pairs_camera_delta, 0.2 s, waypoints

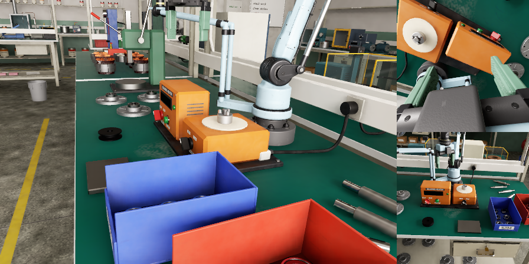R -31 -262 811, -3 94 34, -84 -21 50, 94. Camera 1137, 3 -94 -34

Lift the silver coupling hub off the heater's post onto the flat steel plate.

noop
